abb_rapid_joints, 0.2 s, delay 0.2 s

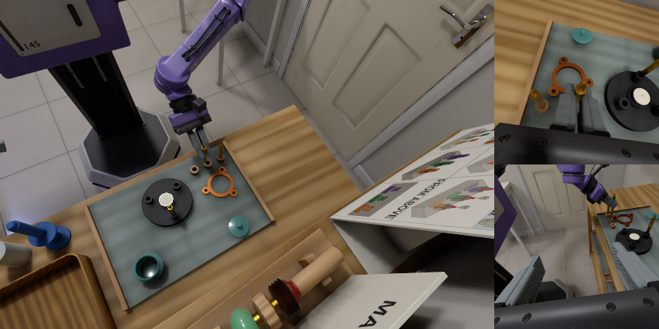R joints 139 100 48 134 -15 -72 133, 351 -169 264, 1 92 -40, 100 1 5, 94. L joints 113 61 53 133 14 75 72, 521 213 121, 75 3 -66, 4 -100 0, 11. Torso joints 669. Camera 822 87 781, -29 29 -91, 49 86 12
T_ROB_R: MoveAbsJ [139.3,99.5,47.6,133.8,-15.0,-71.5,133.4], vmax, fine, tool0;
T_ROB_R: g_MoveTo 94.0;
T_ROB_L: MoveAbsJ [113.5,61.3,52.7,133.2,13.5,74.5,72.3], vmax, fine, tool0;
T_ROB_L: g_MoveTo 10.6;
Set_torso [668.6];

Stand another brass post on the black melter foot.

T_ROB_R: MoveAbsJ [139.3,99.6,47.7,133.9,-15.1,-71.5,133.6], vmax, fine, tool0;
T_ROB_L: MoveAbsJ [109.9,41.1,60.4,124.4,19.6,74.0,74.8], vmax, fine, tool0;
T_ROB_L: g_MoveTo 0.0;
